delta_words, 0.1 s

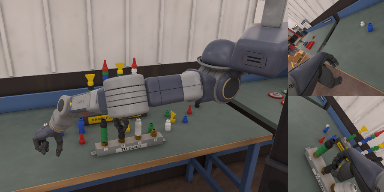R -88 590 999, -1 99 17, -74 -12 66, 15, tips 14 31 124, 24 60 126, 6 62 126, -10 43 56, -22 42 51. L -323 563 773, 0 100 0, 95 0 -32, 38, tips 14 -21 124, 24 -73 125, 6 -74 125, -10 -41 66, -21 -39 60. Base. Camera 1555, 1 40 92, 100 -2 0

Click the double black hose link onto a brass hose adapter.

R down 1 tipaway 0 open 6t500497500i499503500m500504500r500500500l501499501 L right 0 open 1t500500500i500500500m500500500l500500500 B500500500
